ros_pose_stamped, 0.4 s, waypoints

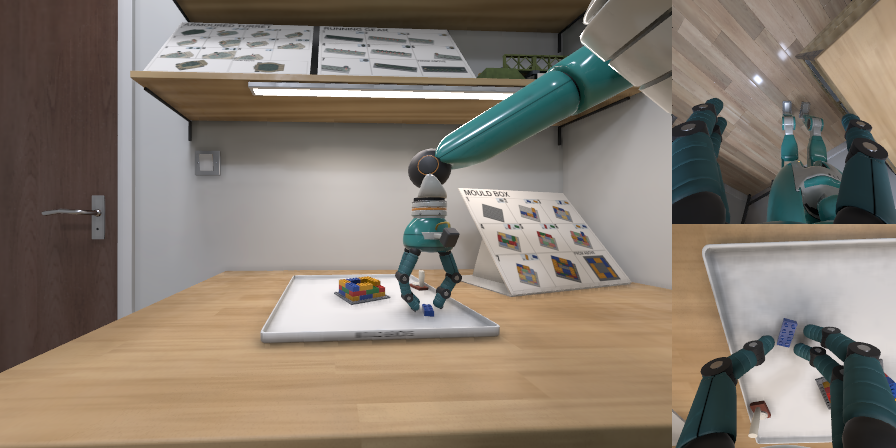R 321 -470 26, 1 1 -100, 66 75 1, 26, tips 0 -19 146, 12 29 146, -12 18 147. L 470 156 219, 0 0 -100, 0 -100 0, 126, tips 0 75 145, 12 -74 147, -12 -74 147. Base. Head -46 0. Camera 158 -65 161, 70 -72 0, -72 -70 0
right_pose: {position: {x: 0.3206, y: -0.4704, z: 0.0261}, orientation: {x: 0.353, y: 0.936, z: 0.004, w: 0.002}}
right_gripper: {position: 0.0260}
right_thumb: {thumb_x: 0.0000, thumb_y: -0.0192, thumb_z: 0.1457}
right_index: {index_x: 0.0115, index_y: 0.0293, index_z: 0.1464}
right_middle: {middle_x: -0.0115, middle_y: 0.0184, middle_z: 0.1468}
left_pose: {position: {x: 0.4701, y: 0.1556, z: 0.2191}, orientation: {x: 1.000, y: 0.000, z: 0.000, w: 0.000}}
left_gripper: {position: 0.1261}
left_thumb: {thumb_x: 0.0000, thumb_y: 0.0751, thumb_z: 0.1454}
left_index: {index_x: 0.0115, index_y: -0.0741, index_z: 0.1465}
left_middle: {middle_x: -0.0115, middle_y: -0.0741, middle_z: 0.1465}
base: {forward: 0.0000, left: 0.0000, turn_left: 0.000}
head: {pan: -0.800, tilt: -0.001}

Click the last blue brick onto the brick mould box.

right_pose: {position: {x: 0.3210, y: -0.4700, z: 0.0189}, orientation: {x: 0.353, y: 0.936, z: 0.004, w: 0.002}}
right_thumb: {thumb_x: 0.0000, thumb_y: -0.0192, thumb_z: 0.1458}
right_index: {index_x: 0.0115, index_y: 0.0294, index_z: 0.1463}
right_middle: {middle_x: -0.0115, middle_y: 0.0192, middle_z: 0.1469}
left_pose: {position: {x: 0.4700, y: 0.1557, z: 0.2191}, orientation: {x: 1.000, y: 0.000, z: 0.000, w: 0.000}}
base: {forward: -0.0001, left: 0.0003, turn_left: 0.000}
head: {pan: -0.798, tilt: -0.001}
